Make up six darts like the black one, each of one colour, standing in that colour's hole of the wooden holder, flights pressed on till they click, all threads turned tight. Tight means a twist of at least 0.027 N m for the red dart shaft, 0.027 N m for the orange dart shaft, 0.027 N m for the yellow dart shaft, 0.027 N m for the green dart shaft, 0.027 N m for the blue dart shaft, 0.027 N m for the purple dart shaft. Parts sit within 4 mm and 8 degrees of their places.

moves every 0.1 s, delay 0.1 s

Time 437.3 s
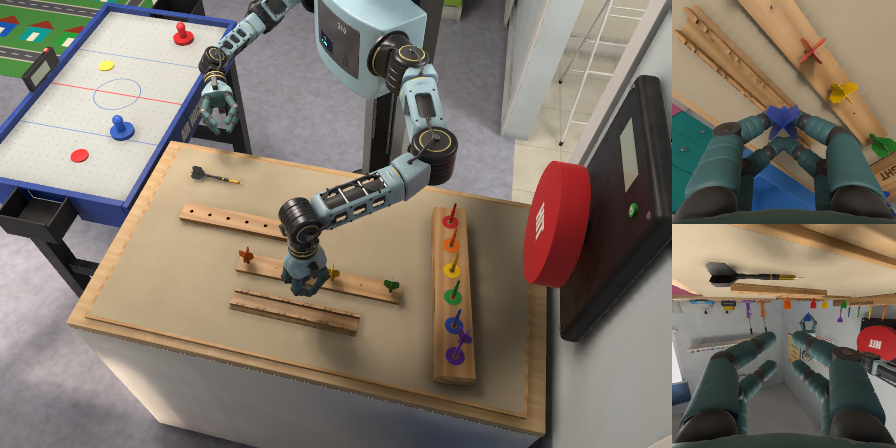C554 R426752521520519404598500520015t518484631i519516631m481516631r481484631e448748643 L488753398501600495580502560000t519507629i519492630m481496630r481504630e551697441

L550483478498432503500
L551483480498433503500
L551484483498433503500
L551485485498432503500
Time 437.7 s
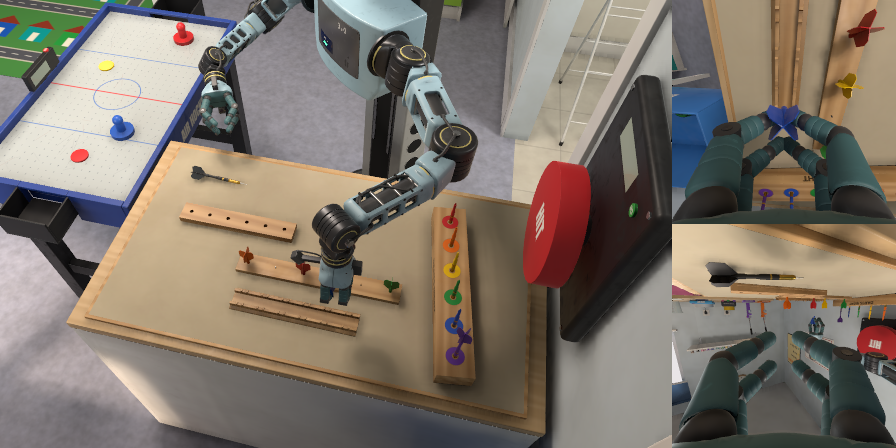C554 R426752521520519404598500520015t518484631i519516631m481516631r481484631e448748643 L505747390502600494512506599000t519507629i519492630m481496630r481504630e561696443

L552486488499432503500
L552487490499432503500
L553488492499433503500
L553489494499432503500
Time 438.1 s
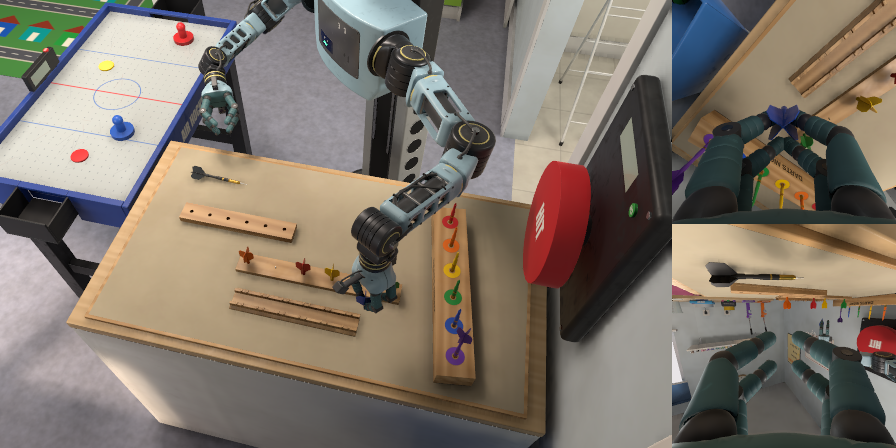C554 R426752521520519404598500520015t518484631i519516631m481516631r481484631e448748643 L522742385502600495436505577000t519507629i519492630m481496630r481504630e569697446

L553490497500432503500
L553491500500432503500
L553493502501433502500
Re500500500 L552494504501433502500e520507512
